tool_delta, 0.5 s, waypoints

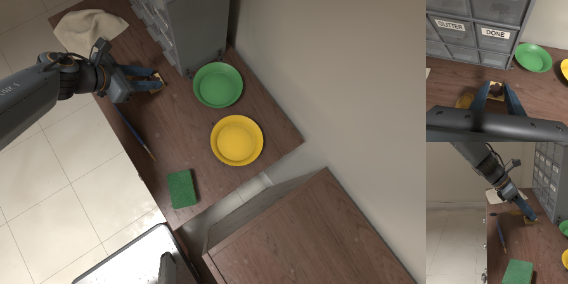R -174 683 366, 53 75 39, 58 0 -81, 40. Camera 715, 0 97 25, 100 0 0

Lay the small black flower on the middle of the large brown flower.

R500500497500501500509
